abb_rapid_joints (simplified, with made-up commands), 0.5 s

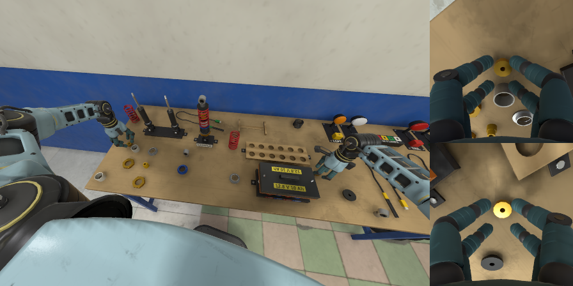R joints 63 48 -81 67 -103 73 -141, 538 -348 837, 0 -1 -100, 95 -32 0, 23, tips 19 -20 131, 19 20 131, -19 20 131, -19 -19 131. L joints 78 77 -114 62 -74 58 -38, 395 607 837, 0 0 -100, 95 -32 0, 18, tips 18 17 131, 19 -17 131, -19 -17 131, -19 18 131. Torso joints 755. Base. Camera 123 24 1445, 55 19 -81, 32 -95 0
T_ROB_R: MoveAbsJ [63.2,47.7,-81.3,67.1,-102.6,72.6,-141.5], v10, fine, tool0;
T_ROB_R: g_MoveTo 23.4;
T_ROB_R: Set_thumb [18.6,-19.7,131.3];
T_ROB_R: Set_index [18.6,19.9,131.0];
T_ROB_R: Set_middle [-18.6,19.8,131.1];
T_ROB_R: Set_ring [-18.6,-19.4,131.3];
T_ROB_L: MoveAbsJ [77.8,76.6,-113.5,61.6,-73.8,57.9,-38.0], v10, fine, tool0;
T_ROB_L: g_MoveTo 18.1;
T_ROB_L: Set_thumb [18.4,17.1,131.5];
T_ROB_L: Set_index [18.6,-17.3,131.2];
T_ROB_L: Set_middle [-18.6,-17.4,131.0];
T_ROB_L: Set_ring [-18.6,17.7,130.8];
Set_torso [754.9];
Set_base [0.0,0.0,0.0];

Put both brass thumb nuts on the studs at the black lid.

T_ROB_R: MoveAbsJ [61.7,45.0,-81.5,62.5,-102.3,70.4,-143.4], v40, fine, tool0;
T_ROB_R: g_MoveTo 3.3;
T_ROB_R: Set_thumb [18.6,-8.1,131.3];
T_ROB_R: Set_index [18.6,10.3,131.0];
T_ROB_R: Set_middle [-18.6,10.1,131.1];
T_ROB_R: Set_ring [-18.6,-8.4,131.3];
T_ROB_L: MoveAbsJ [74.4,74.0,-113.8,58.9,-71.9,54.5,-38.1], v40, fine, tool0;
T_ROB_L: g_MoveTo 0.3;
T_ROB_L: Set_thumb [18.4,4.9,131.4];
T_ROB_L: Set_index [18.6,-7.6,131.2];
T_ROB_L: Set_middle [-18.6,-7.7,131.0];
T_ROB_L: Set_ring [-18.6,9.9,130.8];
Set_base [0.0,-0.1,0.0];
